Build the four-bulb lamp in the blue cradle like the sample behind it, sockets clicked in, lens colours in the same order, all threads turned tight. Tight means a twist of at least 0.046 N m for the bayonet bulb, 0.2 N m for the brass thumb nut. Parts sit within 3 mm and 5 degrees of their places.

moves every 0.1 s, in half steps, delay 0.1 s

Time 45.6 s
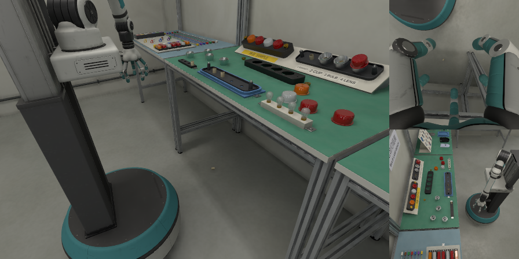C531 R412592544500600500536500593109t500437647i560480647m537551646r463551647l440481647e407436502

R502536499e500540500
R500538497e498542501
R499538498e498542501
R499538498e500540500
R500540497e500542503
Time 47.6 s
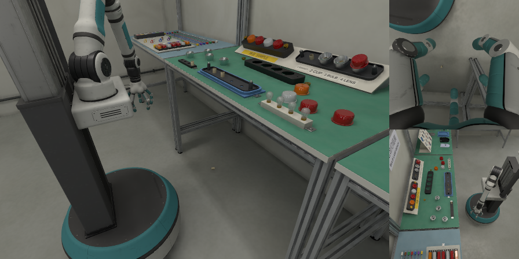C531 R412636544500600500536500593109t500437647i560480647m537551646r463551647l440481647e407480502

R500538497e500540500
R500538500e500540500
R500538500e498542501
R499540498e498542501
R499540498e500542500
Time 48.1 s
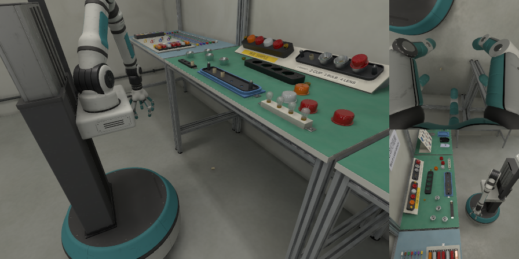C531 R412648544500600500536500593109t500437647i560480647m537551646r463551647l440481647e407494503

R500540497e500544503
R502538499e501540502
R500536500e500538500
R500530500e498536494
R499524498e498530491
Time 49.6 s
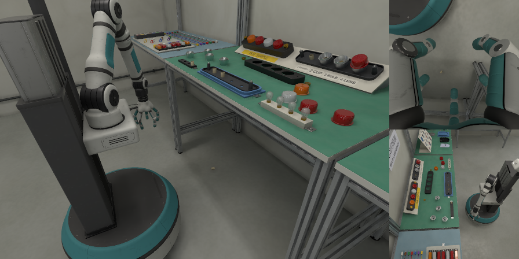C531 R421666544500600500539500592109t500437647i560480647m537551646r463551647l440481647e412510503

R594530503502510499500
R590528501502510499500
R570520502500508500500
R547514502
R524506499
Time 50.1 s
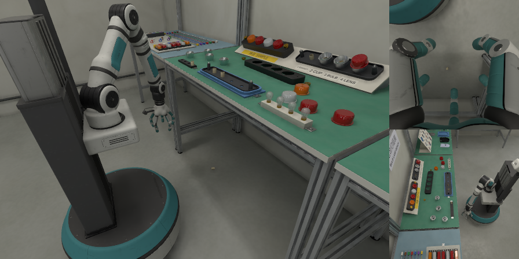C531 R441672545499600500545500589109t500437647i560480647m537551646r463551647l440481647e424516507

R506500498500500497500
R500498500
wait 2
R499498498
R499500498
R499506498e500508500
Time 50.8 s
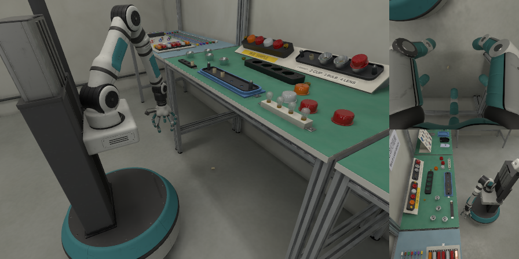C531 R443673545501600500546500589109t500437647i560480647m537551646r463551647l440481647e426517507

R499512498e500516500
R499520498e500522500
R500526500e500530500
R500534500e500538500
R499540498e501542502
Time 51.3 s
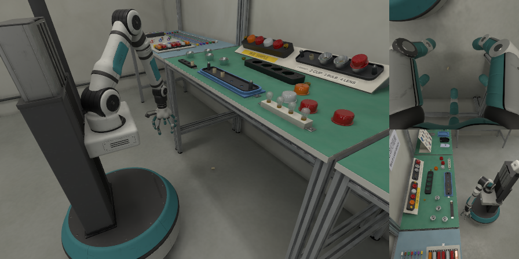C531 R443679545501600500546500589109t500437647i560480647m537551646r463551647l440481647e426524507

R499546498e502546506
R500546497e502546506
R500544497e502544503
R500540500e501542502
R500538500e500540500
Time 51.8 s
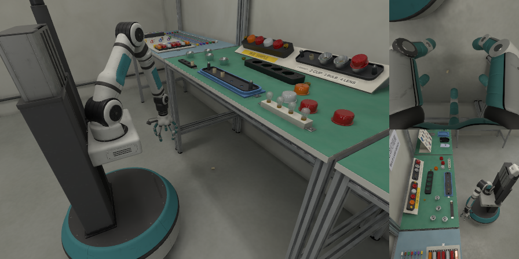C531 R443692545501600500546500589109t500437647i560480647m537551646r463551647l440481647e426536508

R499538498e500540500
R499538498e500540500
R500540500e501542502
R500538500e500540500
R499536498e499538498
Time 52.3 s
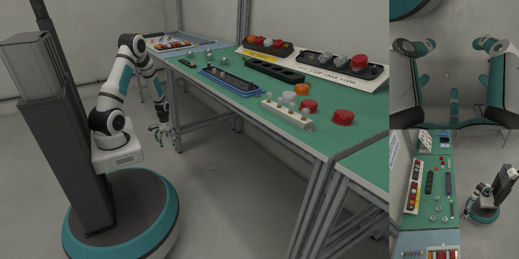C531 R443702545501600500546500589109t500437647i560480647m537551646r463551647l440481647e426546509

R499538498e500540500
R499538498e500542500
R500540500e501542502
R500538500e501542502
R502538499e500540500
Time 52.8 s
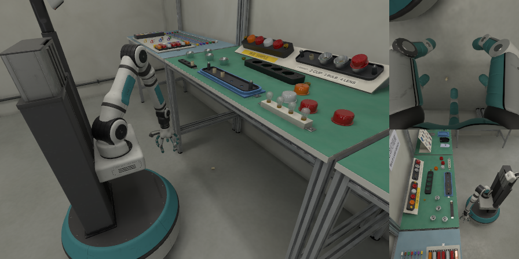C531 R443714545501600500546500589109t500437647i560480647m537551646r463551647l440481647e426559509

R500538497e500542500
R499538498e500540500
R500536500e500540500
R500538500e500540500
R500538500e500540500
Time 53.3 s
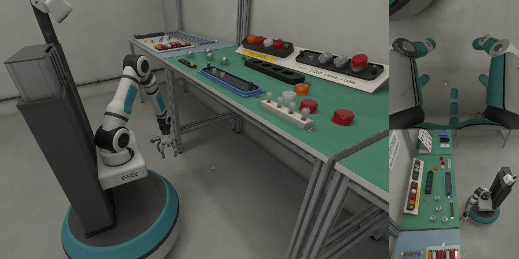C531 R443724545501600500546500589109t500437647i560480647m537551646r463551647l440481647e426568508

R499538498e500540500
R499538498e500540500
R500538500e500540500
R500540500e501542502
R500538500e500540500
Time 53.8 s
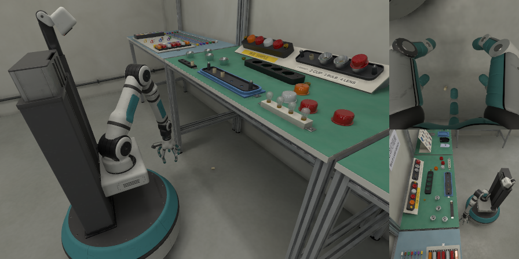C531 R443737545501600500546500589109t500437647i560480647m537551646r463551647l440481647e426581509

R500536500e499540498
R500540500e500542500
R499540498e500542500
R499538498e500540500
R500536500e500538500
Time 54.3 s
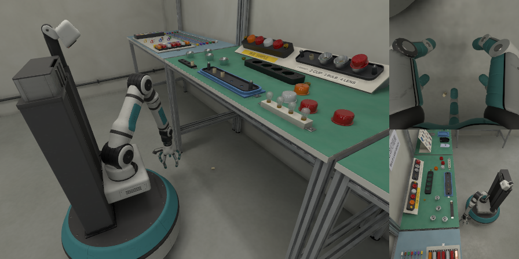C531 R443747545501600500546500589109t500437647i560480647m537551646r463551647l440481647e426591508

R500530500e499536496
R500522500e497528492
R500516500e499520496
R500508500
hold
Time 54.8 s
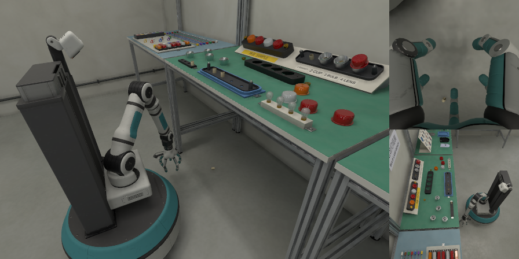C531 R443755545501600500546500589109t500437647i560480647m537551646r463551647l440481647e426599507

hold
hold
hold
Rt500511503i496502503m498497503r502497502l504502502
Rt500534505i488506506m492490506r509490506l514507507
Rt500556500i476511508m484479509r518479508l525513509
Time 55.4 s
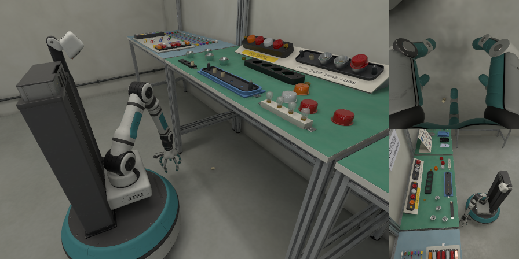C531 R443755545501600500546500589107t500440648i559481647m537551647r464551647l441481647e426599507

Rt500568486i470513506m480474506r520477506l526514506
Rt500552481i475511502m483478502r515482503l524512502
Ri485507500m490487500
Rr503496500l507503499
Rt500501500i495501497m497495497r503496497l507501496
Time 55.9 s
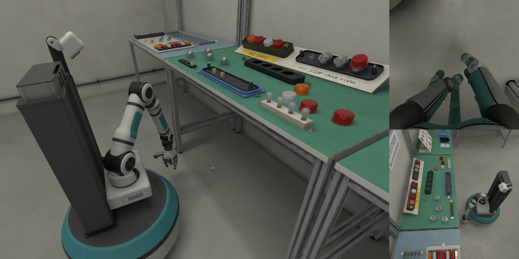C531 R443755545501600500546500589037t500520634i528495656m516523656r484526656l471497656e426599508

Rt500492506i493500487m496493487r503493487l507499486
Rt500488508i495498469m497495469r502494468l504496469
Rt500485509i503495460m503504461r499497458l496494460
Ri505496469m503507469r497503469l495495469
Rt500491505i507497486l493496486
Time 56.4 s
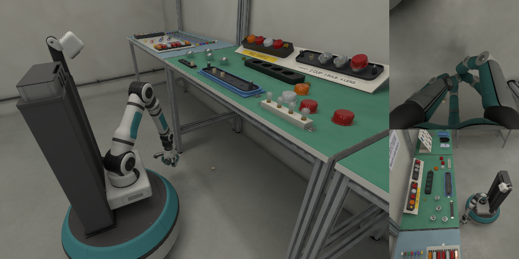C531 R443755545501600500546500589017t500509642i519494619m513516621r488516620l481495619e426599508

Rt500494503i506498498m502503492r497504497
Ri504499497m502502495r498503497l496499497
Rt500497500r504495501
Rt500482505m501501499r505493503
Rt500482505r505493502
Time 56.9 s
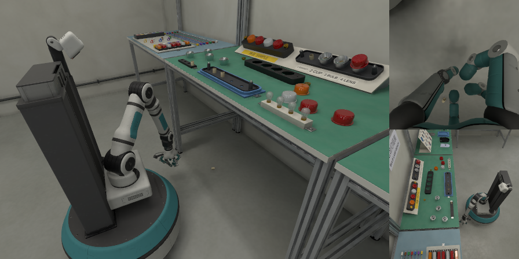C531 R443755545501600500546500589019t500501646i525492610m516521608r485520611l475492609e426599508

Rt500481504r505493502
Rt500481502r506492501
Rt500481501r506492501
Rt500490499r506492501
Rt500500497r504495502
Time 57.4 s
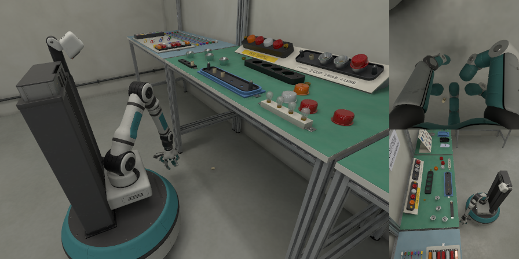C531 R443755545501600500546500589028t500471651i526492609m516522608r494508615l474492608e426599508

Rt500506496r502497504
Rt500507495r500500506
Rt500505496r499501507
Rt500503498r499502507
Rt500501500r498502507
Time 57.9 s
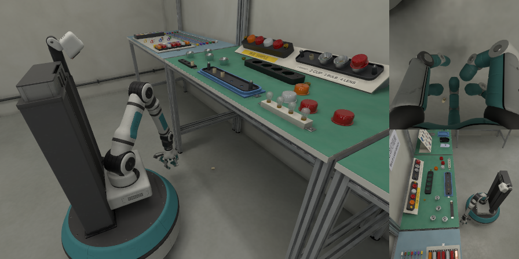C531 R443755545501600500546500589022t500476645i526492609m516522608r497505623l474492608e426599508

Rt500499501r498502507
Rr498502506
Rt500498501r498503506
R501498502r498503506
Rr498504506
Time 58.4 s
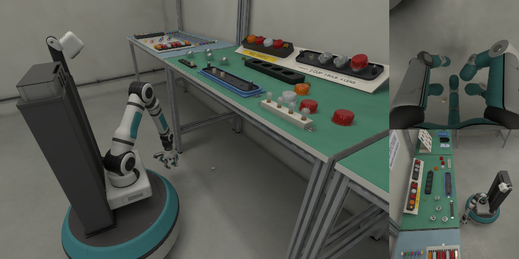C531 R443755545501600500546500589026t500475646i526492609m516522608r494508634l474492608e426599508

Rr497504506
Rr497504506
Rr497504505
Rr497504505
Rr497504505
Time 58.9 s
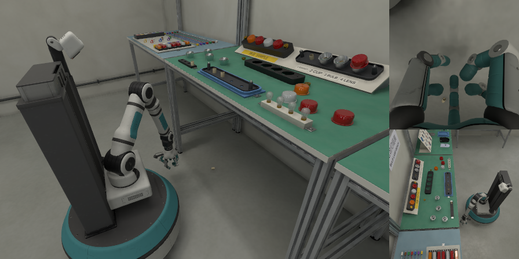C531 R443755545501600500546500589031t500474646i526492609m516522608r489515643l474492608e426599508

Rr498503503
hold
hold
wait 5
R525504509499490493500t500503498
R549508518501478484500
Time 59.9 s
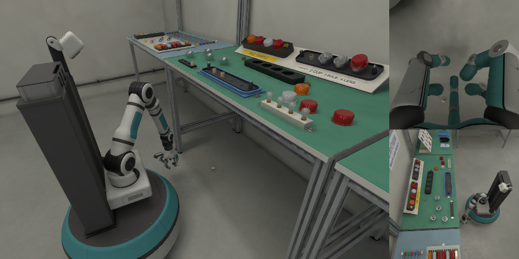C531 R445756546503600500543499590034t500475646i526492609m516522608r487518646l474492608e427600508

R557510519501476482500
R557510519499476483500t500502499
R557510519499476483500t500501499
R556510520498476481500
R556510520498476481500
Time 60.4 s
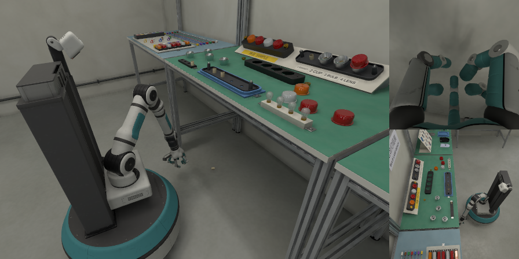C531 R462759552519598501520495598031t500478643i526492609m516522608r487518646l474492608e431605512

R557510522495476481500
R557508522495476481500
R556508520495476481500
R557510519494476482500
R559510520493476481500
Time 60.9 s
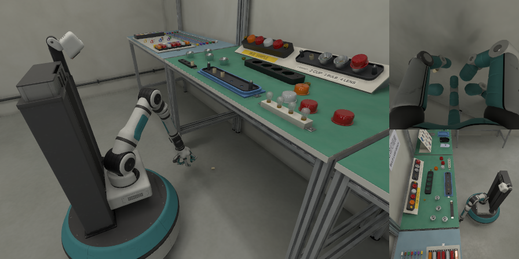C531 R478763557534594503496499600031t500478643i526492609m516522608r487518646l474492608e435612515

R557510522493476481500
R556510520493478481500
R557510519491478479500
R557510522490478480500
R557510522490478480500
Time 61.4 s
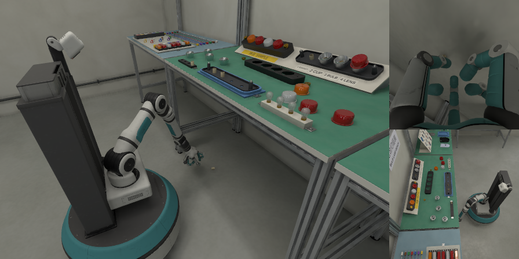C531 R495766563550586504475510596031t500478643i526492609m516522608r487518646l474492608e440622519

R555510518491480482500
R541518511494488489500
R528526504
R523530500
R521530501
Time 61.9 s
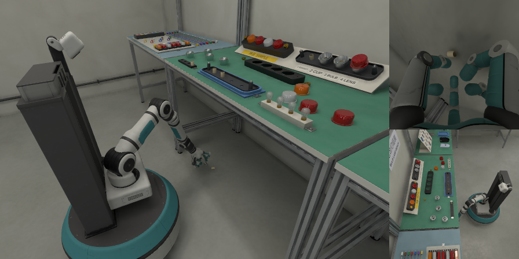C531 R506772566557582505467518593031t500478643i526492609m516522608r487518646l474492608e445631521

R522530503
R521528501
R513516500
hold
hold
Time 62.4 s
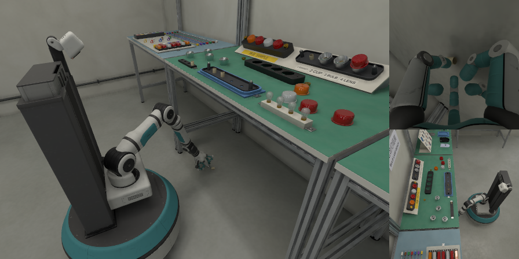C531 R510778566557582505467517593031t500478643i526492609m516522608r487518646l474492608e447637522

hold
R506506501
R511514501
R514516502
R514516502
R513514500
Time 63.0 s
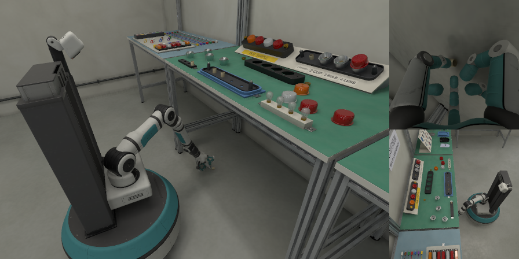C531 R512781566557582505467518593031t500478643i526492609m516522608r487518646l474492608e449640522

R510512500500500503500
R510510503
R508510501500500500500
R507512499
R508510501
